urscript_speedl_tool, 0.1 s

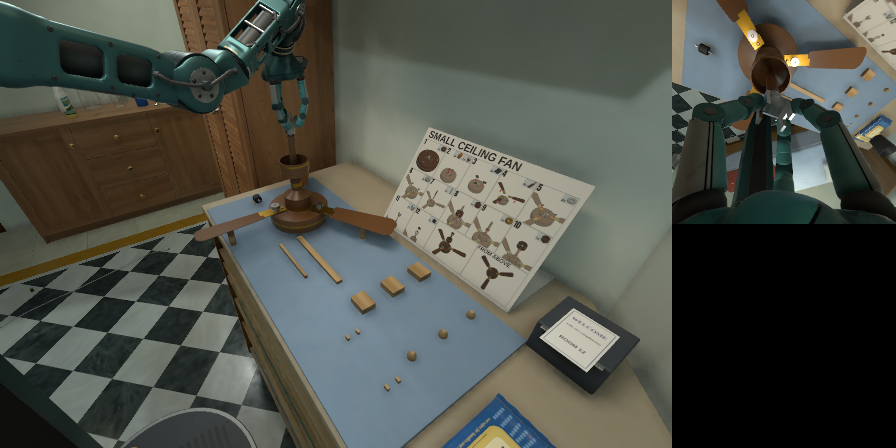R -118 248 800, 9 99 -11, 53 -14 -84, 31, tips 0 -36 153, 15 9 158, -15 9 157. Base. Camera 566, -1 58 81, 100 2 0

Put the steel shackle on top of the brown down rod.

speedl(in_tool([-0.004, 0.005, 0.002, 0.00, -0.04, 0.35]), a=5)
rq_move(227)
set_thumb([0.000, 0.000, 0.000])
set_index([0.000, 0.000, 0.000])
set_middle([0.000, 0.000, 0.000])
set_base([0.000, 0.000, 0.00])
